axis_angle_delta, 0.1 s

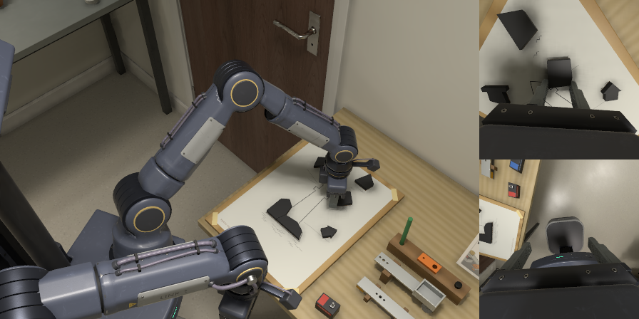R 375 48 274, 0 0 -100, 0 -100 0, 110. L 432 523 19, 0 0 -100, 24 -97 0, 40. Base. Camera 542 -274 1194, -27 55 -79, 92 38 -5

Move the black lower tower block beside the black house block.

right position: 0.0 0.0 0.0; rotation: 0.38 -0.92 0.00 0.1
left position: -0.1 -0.1 1.6; rotation: -0.02 0.02 -1.00 3.0; gripper: 3.1
base: 0.0 0.0 0.0
